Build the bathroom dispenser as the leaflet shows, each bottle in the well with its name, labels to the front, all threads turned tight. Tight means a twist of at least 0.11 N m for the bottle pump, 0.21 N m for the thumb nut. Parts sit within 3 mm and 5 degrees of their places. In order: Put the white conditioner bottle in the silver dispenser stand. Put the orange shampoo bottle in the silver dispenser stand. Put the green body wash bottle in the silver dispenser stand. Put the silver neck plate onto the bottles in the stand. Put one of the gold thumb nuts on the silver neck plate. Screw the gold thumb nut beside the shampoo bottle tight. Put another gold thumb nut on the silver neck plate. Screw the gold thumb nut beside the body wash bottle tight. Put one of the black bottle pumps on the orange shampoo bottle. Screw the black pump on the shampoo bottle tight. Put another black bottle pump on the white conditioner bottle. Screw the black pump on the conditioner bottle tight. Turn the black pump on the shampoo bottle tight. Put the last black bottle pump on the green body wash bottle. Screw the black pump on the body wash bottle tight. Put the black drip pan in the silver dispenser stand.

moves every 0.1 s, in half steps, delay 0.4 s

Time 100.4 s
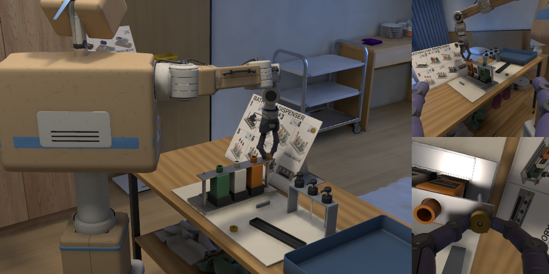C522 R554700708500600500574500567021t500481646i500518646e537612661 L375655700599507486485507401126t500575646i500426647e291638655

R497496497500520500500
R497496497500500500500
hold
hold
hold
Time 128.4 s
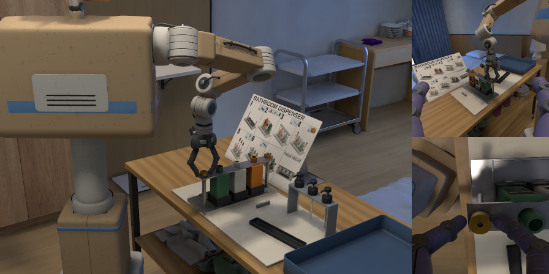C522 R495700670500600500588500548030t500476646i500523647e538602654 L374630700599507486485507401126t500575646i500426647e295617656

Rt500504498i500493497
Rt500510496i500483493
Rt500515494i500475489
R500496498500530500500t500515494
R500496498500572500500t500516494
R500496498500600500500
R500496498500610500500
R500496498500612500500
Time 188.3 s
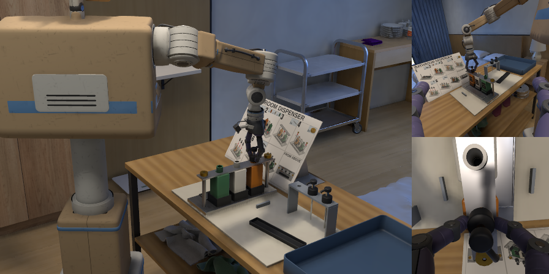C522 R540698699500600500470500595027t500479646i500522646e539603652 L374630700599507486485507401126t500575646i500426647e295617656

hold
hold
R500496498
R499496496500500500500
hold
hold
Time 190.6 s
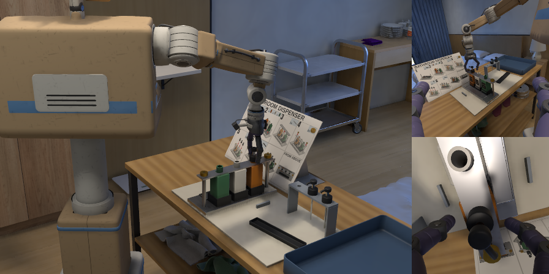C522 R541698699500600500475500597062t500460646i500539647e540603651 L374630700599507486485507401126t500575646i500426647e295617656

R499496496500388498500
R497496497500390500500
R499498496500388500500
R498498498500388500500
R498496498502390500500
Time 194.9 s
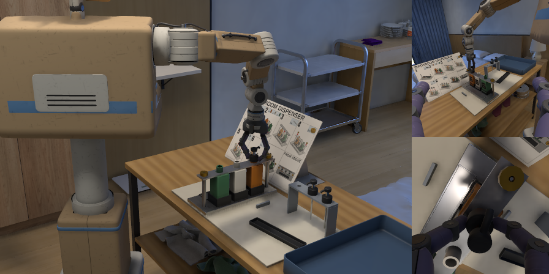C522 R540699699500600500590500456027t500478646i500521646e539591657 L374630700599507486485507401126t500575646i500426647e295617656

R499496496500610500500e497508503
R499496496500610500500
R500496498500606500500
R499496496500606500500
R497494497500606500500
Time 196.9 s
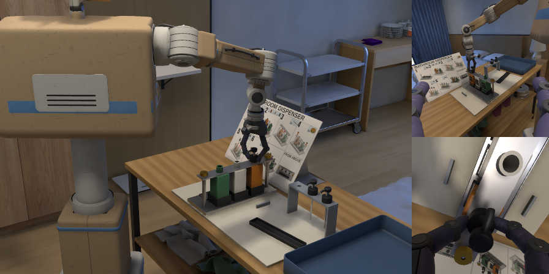C522 R540699699500600500432500573026t500479646i500522646e539603652 L375630700599507486485507401126t500575646i500426647e295617656

R500492498500602500500
R500492498500570498500
R500492498500544498500
R500492498502530500500
R500492498502528500500
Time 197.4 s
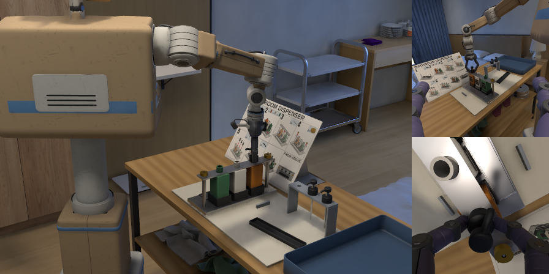C522 R540699699499600500520500598026t500479646i500521646e539605651 L374630700599507486485507401126t500575646i500426647e295617656

R502492498500526500500
R502492498500524500500
R500492498500520500500
R500492498500514500500
R502492498502510500500
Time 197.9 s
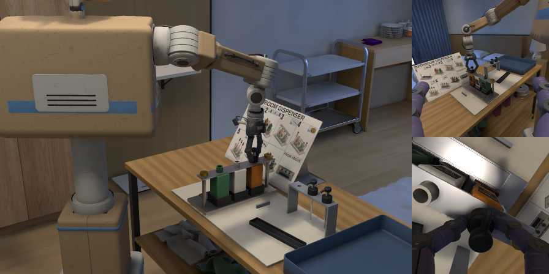C522 R540699699500600500555500584026t500479646i500521646e538607651 L375630700599507486485507401126t500575646i500426647e295617656

R502492498502510498500
R500492498500510498500
R497496497500496500500
hold
hold
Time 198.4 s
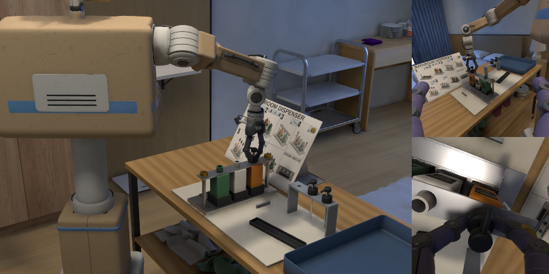C522 R540699699499600500566500576026t500478646i500521646e539607650 L375630701599507486485507401126t500575646i500426647e295617656

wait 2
Rt500512496i500484494
Rt500501500i500498500
Rt500498500i500502500
Rt500496500i500503500
Rt500491499i500508499
Rt500482499i500518499
Rt500486500i500514500
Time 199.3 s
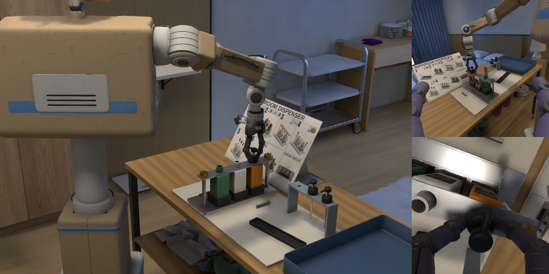C522 R540699699500600500565500576030t500477647i500523647e539607650 L374630700599507486485507401126t500575646i500426647e295617656

Rt500492500
Rt500499500i500502500
hold
hold
hold
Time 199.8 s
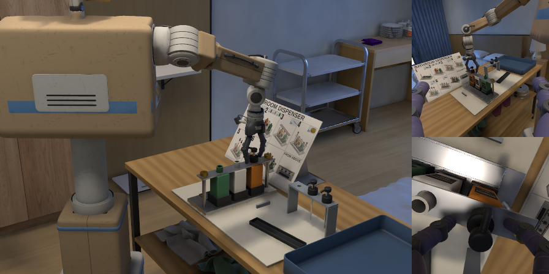C522 R540699699500600500565500576062t500460646i500539646e538607650 L374630700599507486485507401126t500575646i500426647e295617656

R500472498t500505500i500495500
R500448498
R499444496t500505500i500495500e515468501
R499454496500496500500t500505500i500495500e511466504
R501466496500488500500t500505499i500493499e508470506
R503474497500482502500t500502500i500498500e504478507
R513478493498474502500t500507499i500490498e504478501
R522478489500466500500t500500501i500501501
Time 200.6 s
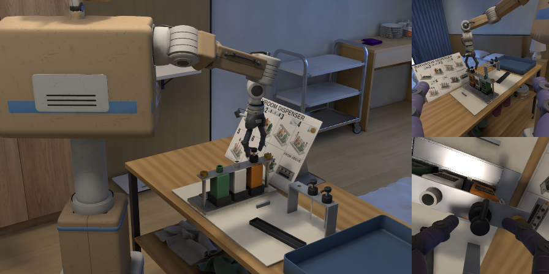C522 R540690699500600500565500576052t500465646i500534646e542601649 L375630700599507486485507401126t500575646i500426647e295617656

R532478487500462500500
R539480483500462500500
R549484479500464500500t500498500
R552486476500464500500i500501500
R555488471500462500500
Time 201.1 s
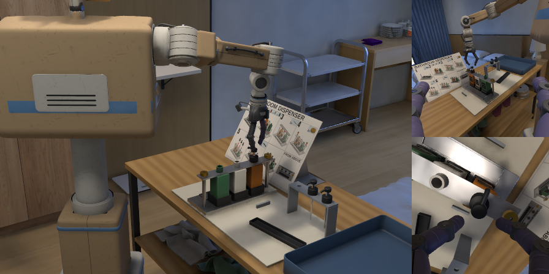C522 R544684698499600500546500589040t500471646i500527646e544595648 L375630701599507486485507401126t500575646i500426647e295617656

R557492469500462498500
R556494465500462498500
R553494462500462500500
R550494456500462500500
R545496453500464500500
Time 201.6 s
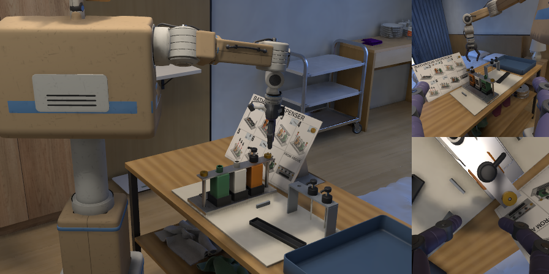C522 R557681692499600500514500599046t500468646i500531647e547592644 L375630700599507486485507401126t500575646i500426647e295617656

R541498446500462500500
R535500445500462500500
R534502441500462500500
R529502438502462500500
R524502435502464500500
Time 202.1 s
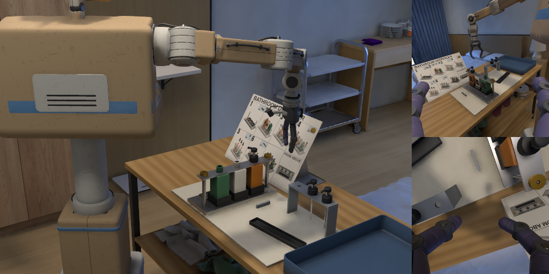C522 R570681683499600499483500599046t500468646i500531647e549590639 L375630700599507486485507401126t500575646i500426647e295617656

R524502431500462498500
R521504436500462498500
R519506438500462500500
R516508441500464500500
R513508446502464500500
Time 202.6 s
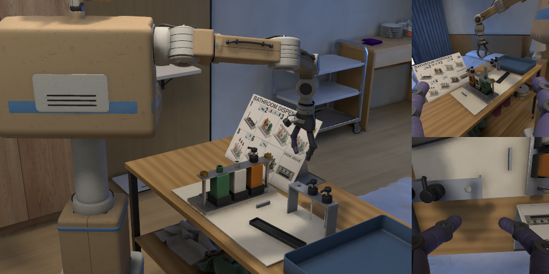C522 R580683666499600500448500585046t500468646i500531647e554586626 L375630700599507486485507401126t500575646i500426647e295617656

R510512453502464500500
R506514462502466500500
R503514477500472500500
R501510487500480500500
R499504496500488500500
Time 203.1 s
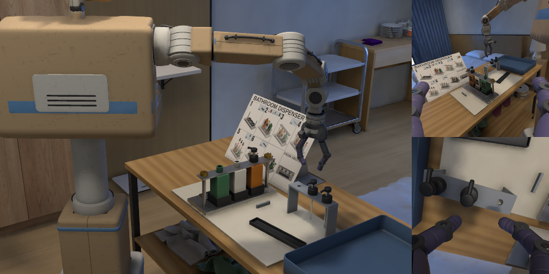C522 R585685651500600500422500563046t500468646i500531647e555583618 L375630700599507486485507401126t500575646i500426647e295617656

hold
hold
R497496497
R497500497
R497520497
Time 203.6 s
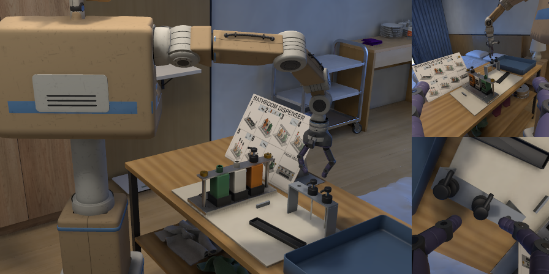C522 R586689648500600500412500547046t500468646i500531647e555583618 L375630700599507486485507401126t500575646i500426647e295617656

R497540497
R497552497
R498554498
R497548497
R497536497
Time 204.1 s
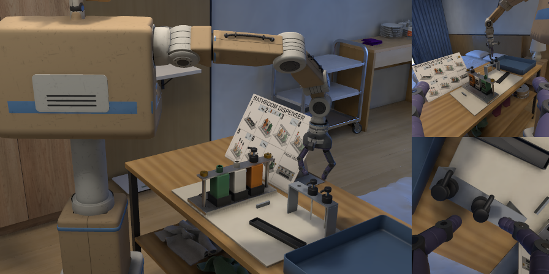C522 R586693647499600500412500547046t500468646i500531647e554586620 L375630700599507486485507401126t500575646i500426647e295617656

R497518497
hold
hold
hold
Rt500505500i500495500
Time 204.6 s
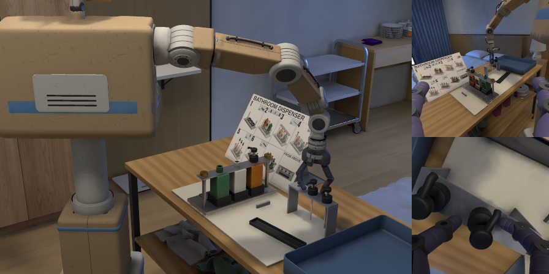C522 R585705647499600500412499547046t500468646i500531647e553594624 L375630700599507486485507401126t500575646i500426647e295617656

hold
Rt500506500i500495500
Rt500506500i500495500
Rt500506500i500495500
R498498498t500506500i500495500
Rt500504499i500495499
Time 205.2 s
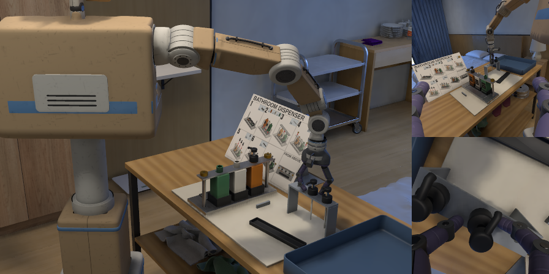C522 R586705647500600500412500547038t500472646i500527647e553594624 L375630700599507486485507401126t500575646i500426647e295617656

Rt500510496i500484494
Rt500517493i500473489
Rt500519492i500471487
R499492496t500520492i500471488
R497478497
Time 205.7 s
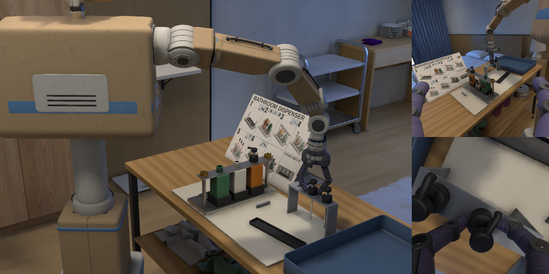C522 R586705647500600500412500547029t500478646i500524647e553594624 L375630700599507486485507401126t500575646i500426647e295617656

R498458498t500514495i500479492
R498432498t500508497i500487496
R498412498t500509497i500485495
R497406497t500512496i500482494
R497416497t500514495i500479493
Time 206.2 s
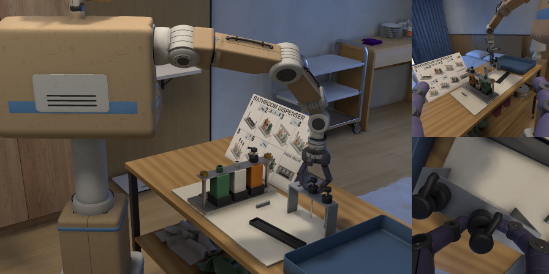C522 R586701647500600500412500547027t500479646i500522646e553591623 L375630700599507486485507401126t500575646i500426647e295617656

R498432498500504500500t500516494i500477491
R494452501500508500500t500518493i500474489
R487468507500516502500t500520492i500472488
R478478513500522502500t500514495i500479493
R461484525500528500500t500508497i500487496
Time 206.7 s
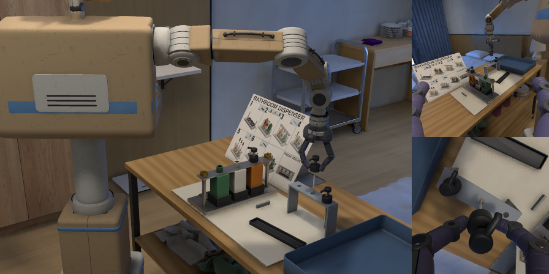C522 R586681647501600500412500548027t500478646i500522646e555578614 L375630700599507486485507401126t500575646i500426647e295617656

R445484539500532500500
R429486551500534500500t500510497i500485495
R417490561500534502500t500512496i500482494
R412492567500532502500t500514495i500479493
R413496569500530500500t500516494i500477491
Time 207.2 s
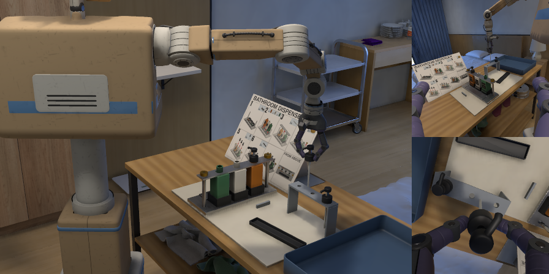C522 R580676652500600500422500563028t500478646i500523646e555577612 L375630700599507486485507401126t500575646i500426647e295617656

R411496571500530500500t500518493i500474489
R413496571500530500500t500520492i500472488
R422494571500532502500e486526573
R436494561500534502500e482522567
R454490551500536500500e482516557
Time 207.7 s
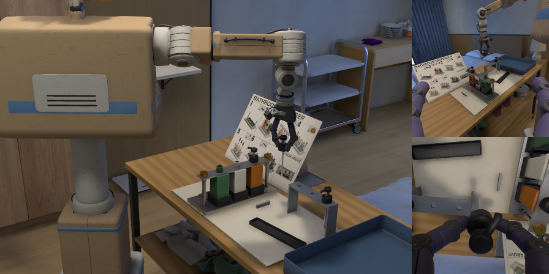C522 R557674671501600500445500584027t500479645i500522646e554582622 L375630700599507486485507401126t500575646i500426647e295617656

R468490538500538500500e484512547
R481486525500538500500e489500531
R485484514500538500500t500517494i500474490e493492522
R480482504500538500500t500519493i500472488e495488515
R472480502500538500500t500514495i500479492e495490515
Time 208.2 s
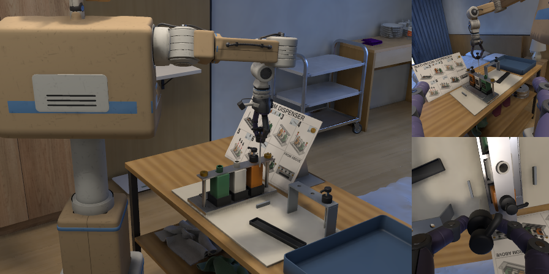C522 R542673686500600500474500597027t500479645i500522646e551588637 L374630701599507486486507401126t500575646i500426647e295617656

R463480498500538500500t500515494i500477491e495490515
R454482498500538500500t500517494i500474490e495490513
R451486499500538500500t500519493i500472488e492490520
R452488498500538500500e491490525
R458492497500536500500e492492518
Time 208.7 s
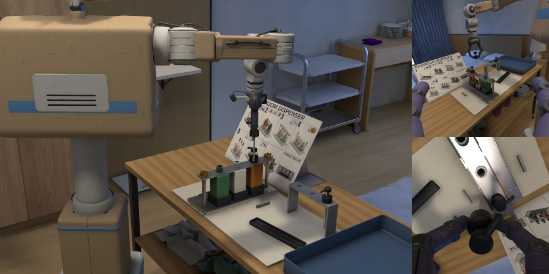C522 R536669689500600500508500600027t500479645i500522646e550585640 L375630700599507486485507401126t500575646i500426647e295617656

R469498497500532500500e493494514
R481500496500524502500e495496513
R489500498500516502500t500514495i500479492e496494511
R496498499500508500500t500508497i500487496
hold
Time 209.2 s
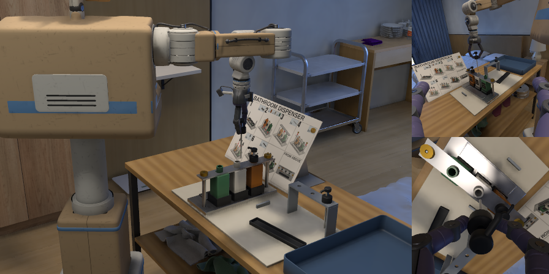C522 R526667689501600500540500592027t500479646i500522646e548583644 L374630700599507486485507401126t500575646i500426647e295617656

hold
R499498496
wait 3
R499498496
hold
hold
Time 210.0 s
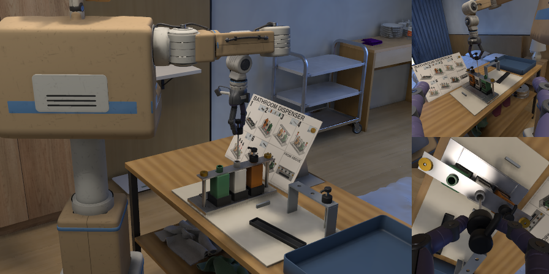C522 R524668689500600500547500589028t500478646i500522646e548582645 L374630700599507486485507401126t500575646i500426647e295617656

hold
R498516498500498500500
R496538499500496498500
R495558497502496498500
R497566497502496500500t500512497i500484495
R499572496502496500500t500514496i500481494
R500568498t500515495i500478492
R498556498t500517493i500475490
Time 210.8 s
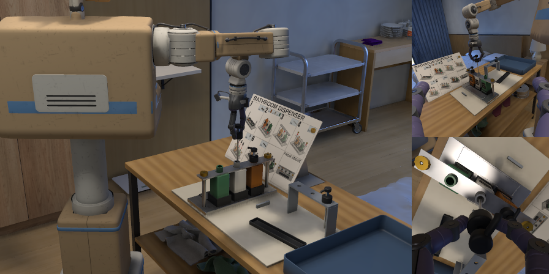C522 R524675689501600500545500589028t500478646i500522646e547585647 L374630700599507486485507401126t500575646i500426647e295617656

R499542496t500518492i500472488
R499522496t500519492i500471487
Rt500516494i500475490
Rt500510497i500483494
Rt500507498i500486496
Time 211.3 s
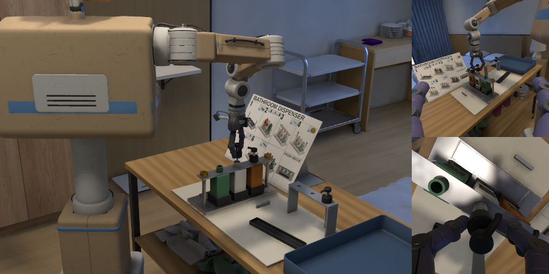C522 R524692689501600500543500590027t500479645i500522646e544592649 L374630700599507486485507401126t500575646i500426647e295617656

Rt500508498
Rt500509497
R500496500i500487496
hold
hold
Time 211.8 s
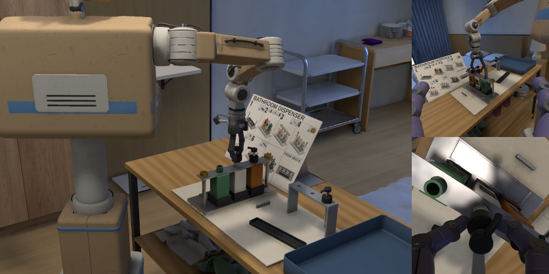C522 R524693689501600500543499590028t500478646i500522646e544593649 L374630700599507486485507401126t500575646i500426647e295617656

R498496498
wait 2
R499498496
R497504495498498500500
R497508495
R497508497
R500506498
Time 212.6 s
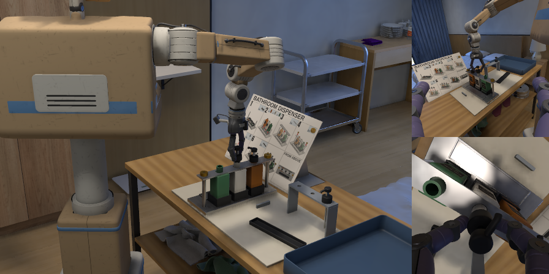C522 R524693689501600500543499590028t500478646i500522646e544593649 L374630700599507486485507401126t500575646i500426647e295617656

R500508498
R500508498
R500508498
R500504498
R499500496
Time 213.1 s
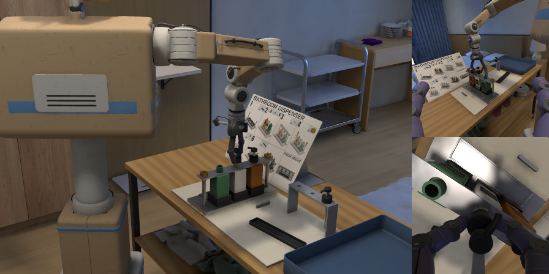C522 R524695689501600499542500591028t500478646i500522646e543594650 L374630700599507486485507401126t500575646i500426647e295617656

hold
hold
hold
Rt500507498i500490497
Rt500502499i500496499
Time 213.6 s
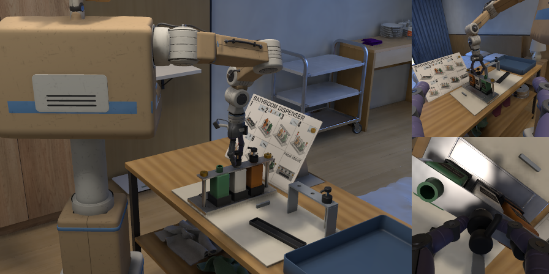C522 R524697689501600500542500591029t500478646i500523647e543595650 L374630700599507486485507401126t500575646i500426647e295617656

Rt500499500i500501500
Rt500497500i500503500
Rt500495500i500505500
Rt500482500i500516500
Rt500485500i500514500
Ri500510500
hold
Ri500501500
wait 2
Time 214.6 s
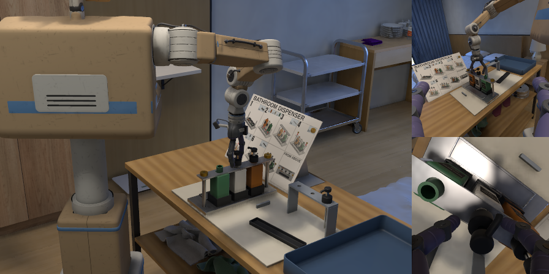C522 R524697689501600499542500591059t500462646i500537647e543595650 L374630700599507486485507401126t500575646i500426647e295617656

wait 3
R502496498500500502500
R503496497500492502500
R502498498500456502500
R500498498502416500500e496492509
R500496498502396500500
R500496498500390500500
R500498498500390500500
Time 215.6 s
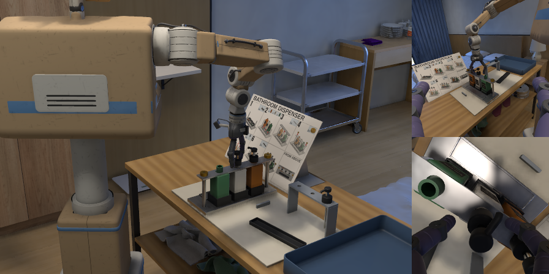C522 R524697689500600499537500593062t500460646i500539647e543595650 L374630700599507486485507401126t500575646i500426647e295617656

R498498498500390500500e493488516
R500496498500390500500
R500496498500390500500
R497496497500392500500
R497498497500390500500
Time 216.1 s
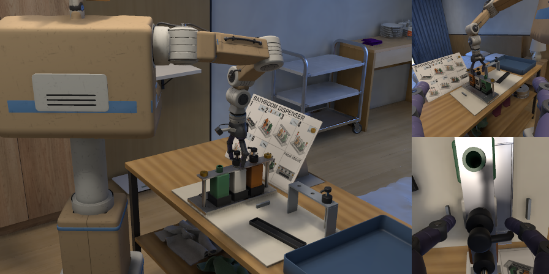C522 R524698689500600500440500580062t500460646i500539647e543592652 L374630700599507486485507401126t500575646i500426647e295617656

R500498498500392500500
R500498498500390500500
R500496498500392500500
R500496498502390500500
R499496496502390500500
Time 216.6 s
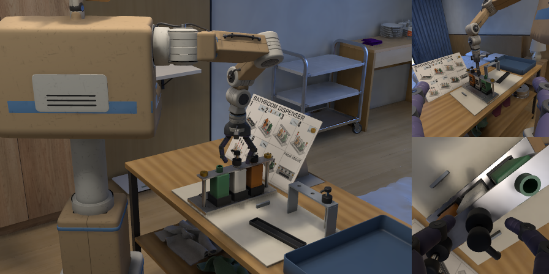C522 R524697689500600500400500493062t500460646i500539647e542590653 L374630700599507486485507401126t500575646i500426647e295617656

R499496496500392500500e495502507
R500496498500392500500
R500498498500392500500e498508500
R498498498502392500500
R499498496502390500500
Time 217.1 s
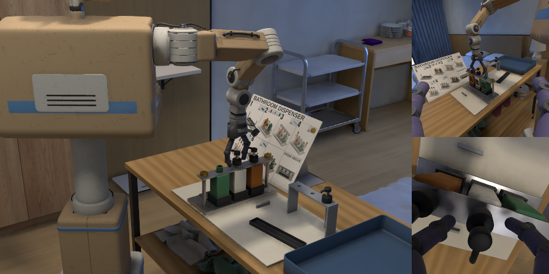C522 R524697689500600500451500413062t500460646i500539647e542588654 L374630700599507486485507401126t500575646i500426647e295617656

R499496496500390500500
R500496498500392500500e495500507
R500496498500390500500e500506498
R499498496500390500500
R500498498502390500500
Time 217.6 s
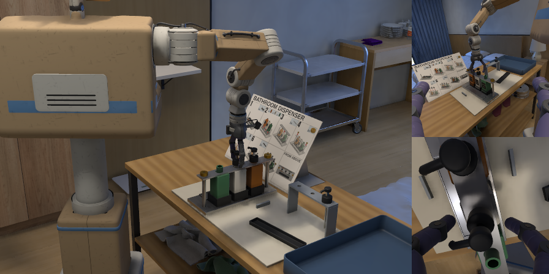C522 R524697689500600500545500411062t500460646i500539647e542588654 L374630700599507486485507401126t500575646i500426647e295617656

R498498498502396500500e497500505
R498496498500436500500
R500496498500476500500
hold
hold
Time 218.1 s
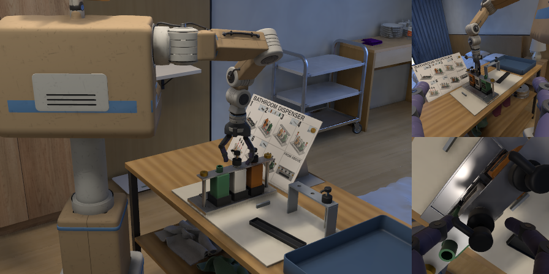C522 R524697689500600500599500488062t500460646i500539647e542588654 L374630700599507486485507401126t500575646i500426647e295617656

Rt500505500i500495500
hold
Rt500505500i500495500
Rt500505500i500495500
Rt500505500i500495500
Rt500505500i500495500
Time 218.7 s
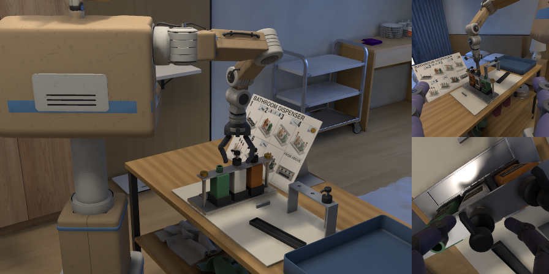C522 R524697689500600500600500498056t500464646i500536647e542588654 L374630700599507486485507401126t500575646i500426647e295617656

Rt500505500i500495500
Rt500505500i500495500
Rt500505500i500494500
Rt500505500i500494500
Rt500505500i500494500
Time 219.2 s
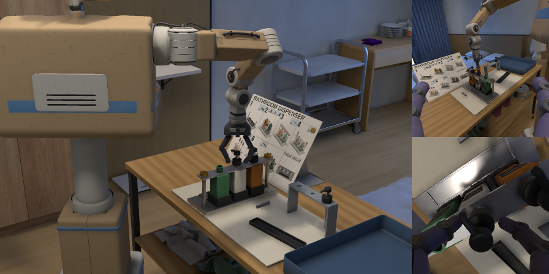C522 R524697689500600500600500498042t500471646i500530647e542588654 L374630700599507486485507401126t500575646i500426647e295617656

Rt500505500i500494500
Rt500503499i500494498
Rt500510496i500483494
Rt500517493i500473489
Rt500520492i500471487
R500496498500508500500t500520492i500471487
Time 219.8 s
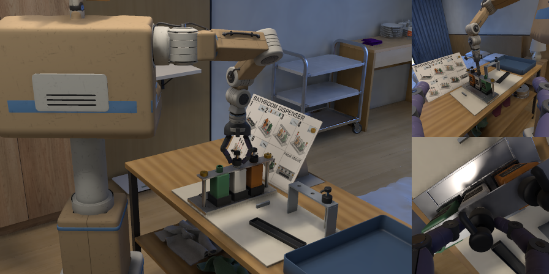C522 R524697689500600500600500498029t500477646i500523647e542588654 L374630700599507486485507401126t500575646i500426647e295617656

R500496498500546500500
R499496496500586500500
R499496496500608500500
R499496496500612500500
R499496496500614500500
R497496497500614500500
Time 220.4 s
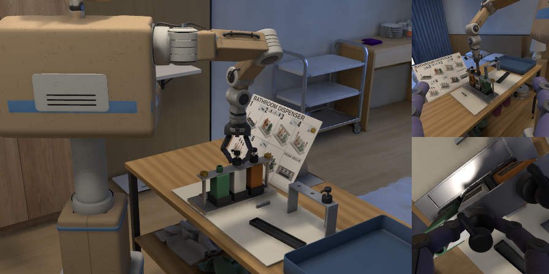C522 R524697689500600500597500476027t500479646i500522646e542589653 L374630700599507486485507401126t500575646i500426647e295617656

R497496497500616500500
R498496498500614500500
R498496498500616500500e497504505
R497496497500614500500
R497494497500612500500
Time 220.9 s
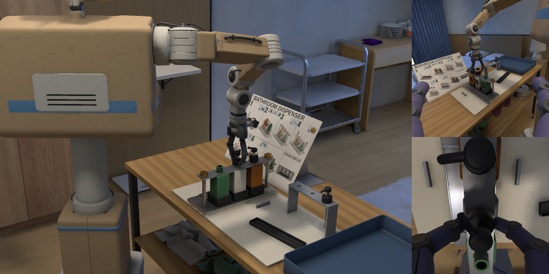C522 R524697689500600500532500405027t500479646i500522646e543592651 L375630700599507486485507401126t500575646i500426647e295617656

R498494498500614500500
R498496498500616500500
R498494498500614500500
R498494498500616500500
R498494498500614500500
